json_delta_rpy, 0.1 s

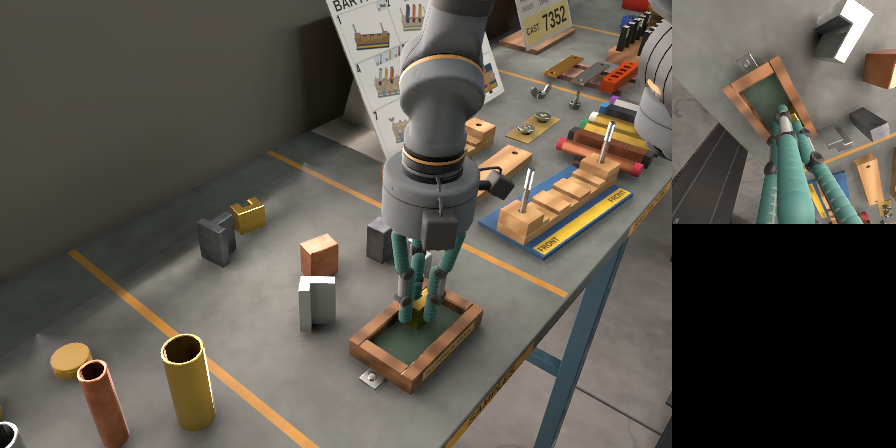R 442 103 41, 0 0 -100, 100 1 0, 19. Base. Camera 275 632 567, 38 -71 -59, -88 -47 0

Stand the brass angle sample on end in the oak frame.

{"arm": {"position": {"x": 0.0, "y": 0.0, "z": -0.6}, "grip": 0.00}}
